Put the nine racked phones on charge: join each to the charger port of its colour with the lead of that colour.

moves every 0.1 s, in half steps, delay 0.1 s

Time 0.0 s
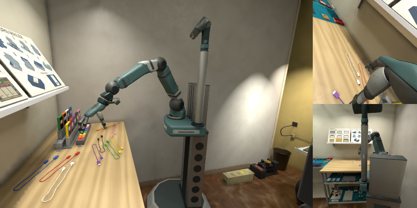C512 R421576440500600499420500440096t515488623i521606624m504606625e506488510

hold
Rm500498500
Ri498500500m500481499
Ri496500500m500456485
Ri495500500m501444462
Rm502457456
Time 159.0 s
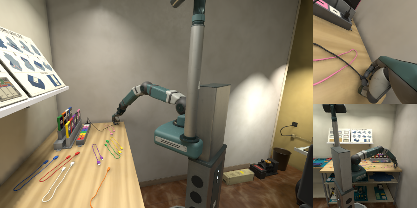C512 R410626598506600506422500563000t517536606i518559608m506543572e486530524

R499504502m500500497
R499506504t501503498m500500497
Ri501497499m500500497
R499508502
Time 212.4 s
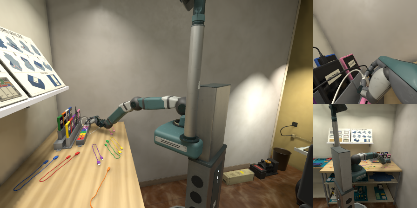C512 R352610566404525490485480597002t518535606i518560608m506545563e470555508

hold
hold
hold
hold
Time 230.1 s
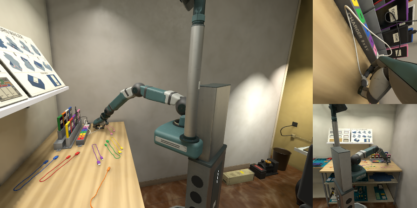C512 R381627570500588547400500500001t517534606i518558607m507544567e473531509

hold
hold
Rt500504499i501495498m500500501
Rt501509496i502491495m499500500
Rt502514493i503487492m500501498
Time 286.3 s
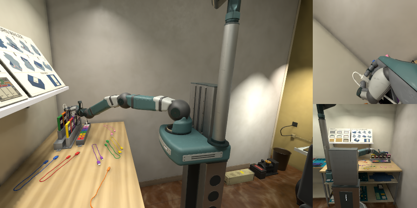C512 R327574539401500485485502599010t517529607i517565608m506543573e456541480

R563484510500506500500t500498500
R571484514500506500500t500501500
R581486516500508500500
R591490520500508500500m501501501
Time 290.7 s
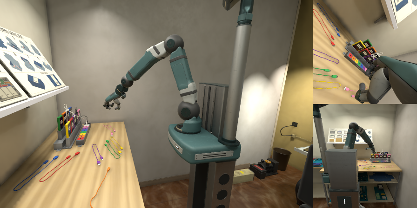C512 R428566505502594534400500507016t517526607i517568608m506544575e521467454

B501500481
B500500473
R501500502 B500500467
B500500461
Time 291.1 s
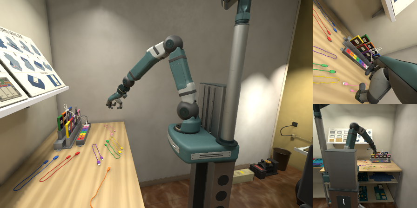C512 R432566513504594534401500513016t517526607i517568608m506544575e521467456

B500500455
B500500448
B500500443
B500500438
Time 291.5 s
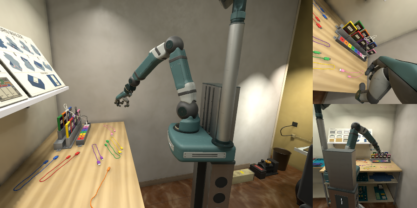C512 R445566532510594533404500529016t517526607i517568608m506544575e524467462

B500500434
R501500502 B500500430
B500500426
B500500422
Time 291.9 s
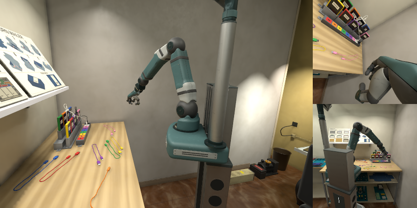C512 R462566551516594530411500546016t517526607i517568608m506544575e526467467

B500500420
B500500418
B500500416
B500500415
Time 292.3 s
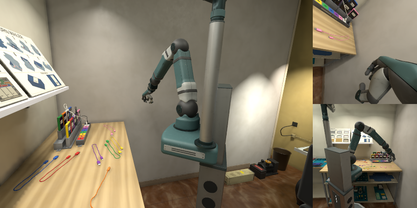C512 R495566573523594525427500568016t517526607i517568608m506544575e534467475

B500500415
B500500415
B500500415
B500500418
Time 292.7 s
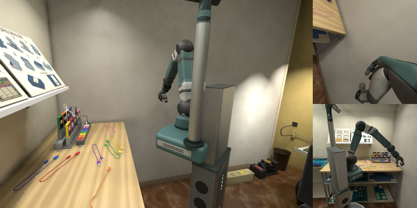C512 R525566584528594519444500583016t517526607i517568608m506544575e540467479

B500500420
B500500422
B500500425
B500500429
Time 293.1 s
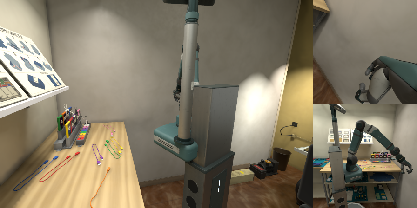C512 R563566588532594511468500595016t517526607i517568608m506544575e551467483

B500500433
B500500438
B500500443
B500500449
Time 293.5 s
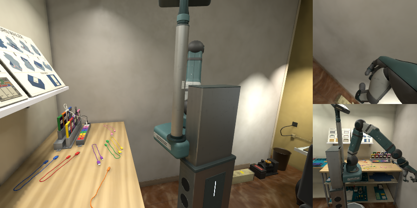C512 R587566585534594505484500599016t517526607i517568608m506544575e557467483

B500500454
R500500500 B500500460
B500500466
R498500501 B500500474
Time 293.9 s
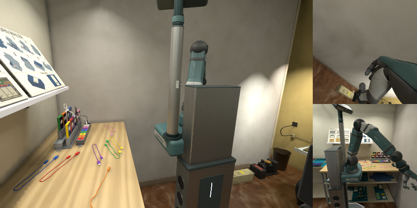C512 R606566579534594500499500600016t517526607i517568608m506544575e563467483

B500500481
B500500487
hold
B506500499
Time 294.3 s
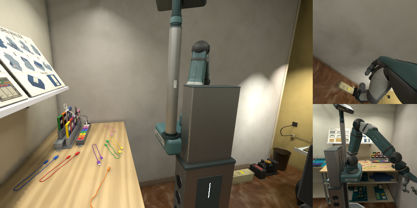C512 R612566577534594499503500600016t517526607i517568608m506544575e564467482

B518500500
R497502503 B533500500
B545500500
B554500500
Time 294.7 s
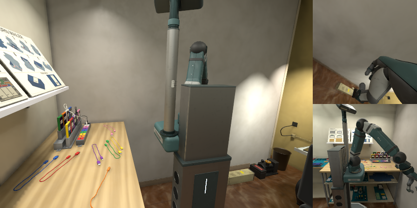C512 R608566589534594499503500600016t517526607i517568608m506544575e561467494

B559500499
B559500499
R501500502 B554500499
B546500499
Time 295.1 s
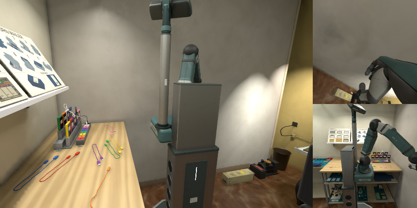C512 R603567613534594499503500600016t517526607i517568608m506544575e555467519

B535500500
B520500500
hold
hold
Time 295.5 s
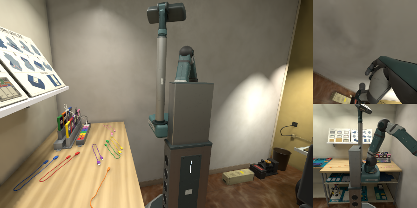C512 R601567623534594498503500600016t517526607i517568608m506544575e553467528

hold
hold
hold
hold
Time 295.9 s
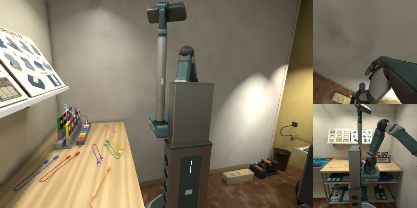C512 R601566622534594499503500600016t517526607i517568608m506544575e553467528

hold
E510500
E531501
E561502
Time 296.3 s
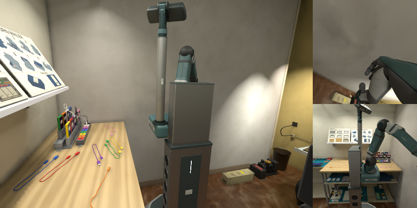C512 R601566622534594499503500600016t517526607i517568608m506544575e553467528

E592503
E620504
E642505
E656505
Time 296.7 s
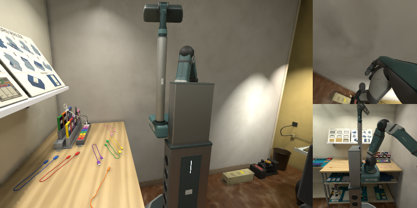C512 R601566622534594499503500600016t517526607i517568608m506544575e553467528

E662505
E658505
E647505
E628505
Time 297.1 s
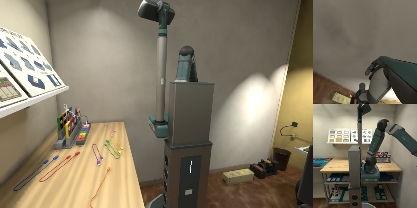C512 R601566622534594499503500600016t517526607i517568608m506544575e553467528

E602504
E571502
hold
hold
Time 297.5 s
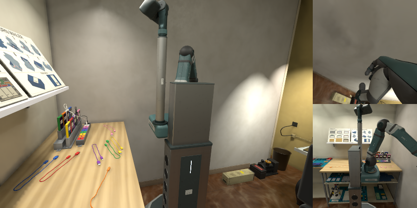C512 R601566622534594499503500600016t517526607i517568608m506544575e553467528

hold
hold
hold
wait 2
R475504508498502507500
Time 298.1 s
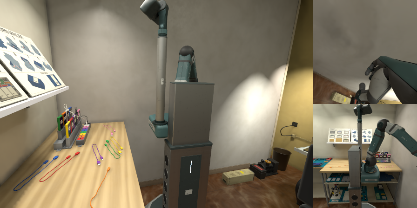C512 R601566622534594499503500600016t517526607i517568608m506544575e553467528

R447510519496504517500
R422516526492506523500
R406518528489508528500
R397520523488510528500
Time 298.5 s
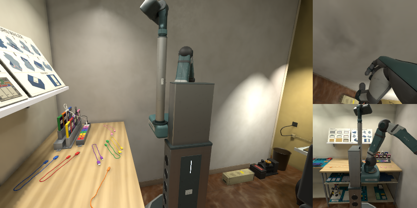C512 R588569626522597494506505600016t517526607i517568608m506544575e552467530

R394520520487512527500
R392522514486512525500
R393520512485512523500
R391520506482514520500
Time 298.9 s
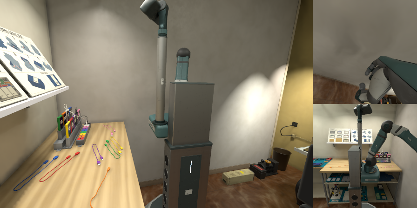C512 R563574629500598481514519597016t517526607i517568608m506544575e548469537

R390522500479514519500
R391524495481514516500
R391522491480516514500
R391522485479516512500
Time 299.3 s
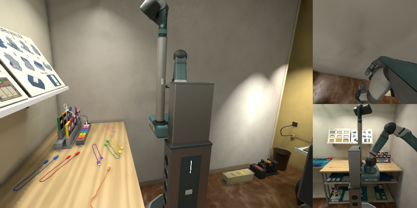C512 R539579628485593467521536591016t517526607i517568608m506544575e543472543

R393522479478516509500
R395524472477518507500
R397524467478518504500
R398524465479516502500
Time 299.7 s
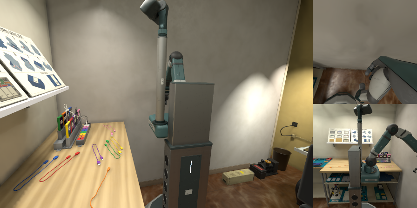C512 R520583623476587456529550582016t517526607i517568608m506544575e538474547

R399524462478516498500
R400524459477518496500
R402522459478518494500
R405522455479516491500
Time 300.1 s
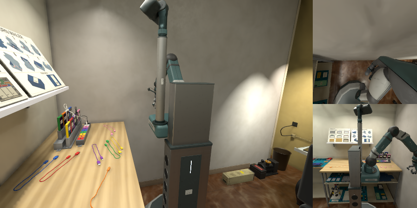C512 R497588614471579446539562568016t517526607i517568608m506544575e529477551

R407524455480516488500
R407524455482516486500
R407524455485514482500
R408524452486514482500
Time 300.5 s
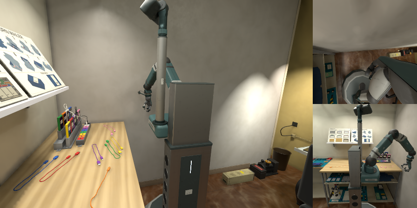C512 R474593602473573437555565552016t517526607i517568608m506544575e513485555

R411522449488514479500
R414522444489512478500
R417522440492512475500
R421520436494510474500
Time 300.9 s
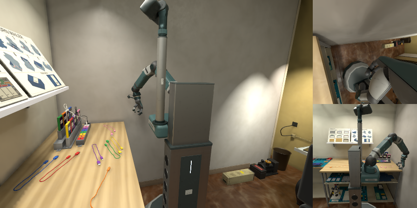C512 R454598589479572434570558541016t517526607i517568608m506544575e498494554

R424520433496510474500
R427520428500508472500
R430522424502508471500
R433522421504506473500
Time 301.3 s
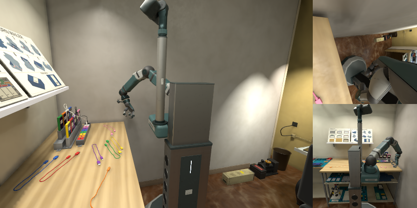C512 R440602575488575434582544536016t517526607i517568608m506544575e487501550

R436520420506506472500
R439520414508504471500
R444520412511504472500
R450520410512502472500
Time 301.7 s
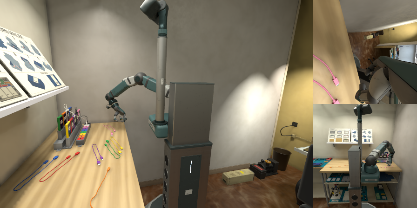C512 R425607553505580440592520535016t517526607i517568608m506544575e470517539

R455520412515502473500
R463526428513500478500
R476534449509500486500
R491544476506500493500
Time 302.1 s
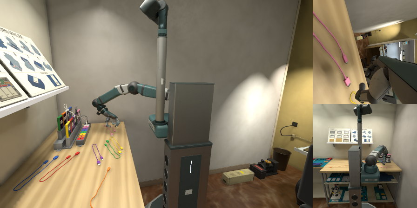C512 R417613537519584449594501535016t517526607i517568608m506544575e461534528

R499546496
R501532504
hold
hold
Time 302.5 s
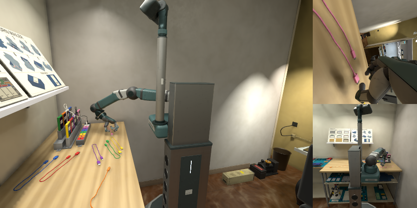C512 R417620536519584449594500535016t517526607i517568608m506544575e460540528

hold
hold
R500510504497500499500t500501500i500499500
R498522507t500504499i500497499m500500498
